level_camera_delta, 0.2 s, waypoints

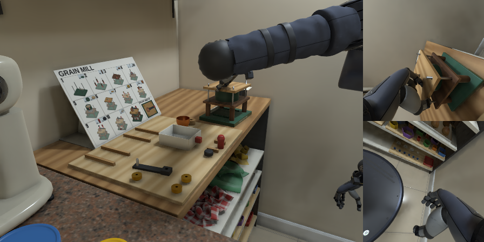R 780 820 1004, 24 93 -28, -61 37 70, 60, tips 15 9 125, 21 84 126, 4 85 125, -12 85 122, -28 87 109. L 163 256 1073, -40 82 40, -64 6 -77, 19, tips 15 -24 124, 14 -72 125, 6 -45 63, -10 -43 56, -22 -42 51. Camera 1308, 0 35 94, 100 1 0

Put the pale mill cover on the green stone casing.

R500500500500500500499t500500500i500499500m500499500r500500500l500500500 L501500499500500500485t501483495i503518495m500500500r500500500l500500500
